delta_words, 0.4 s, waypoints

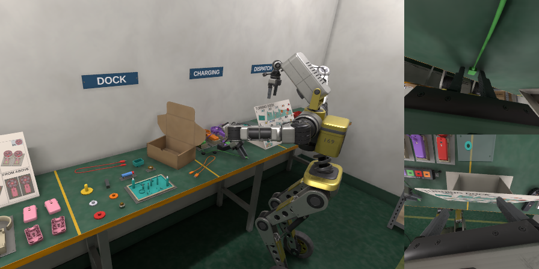R 513 397 1668, 0 100 0, 56 0 83, 110. L 303 712 1335, 57 77 -29, 45 0 89, 32. Base. Camera 1507, 2 40 92, 100 -5 0

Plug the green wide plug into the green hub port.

R left 1 L right 0 tipaway 0 close 32 B500500500
